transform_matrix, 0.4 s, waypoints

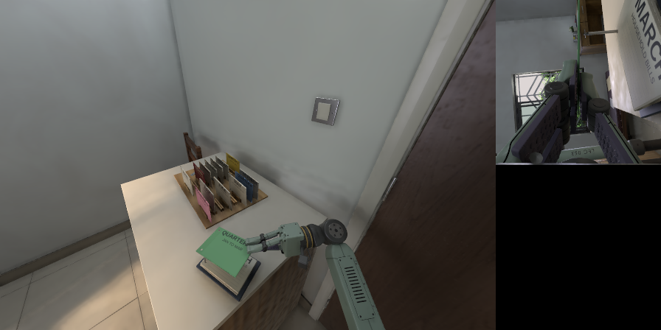R 541 65 100, -33 94 -8, -4 -10 -99, 1. Base. Camera 244 18 553, 85 17 -50, 20 -98 0
matrix: 0.942 -0.041 -0.332 0.541 0.327 -0.099 0.940 0.065 -0.071 -0.994 -0.079 0.100; gripper: 0.001
base: 0.000 0.000 0.000

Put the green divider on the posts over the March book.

matrix: 0.943 -0.040 -0.331 0.543 0.326 -0.099 0.940 0.064 -0.070 -0.994 -0.080 0.094; gripper: 0.000
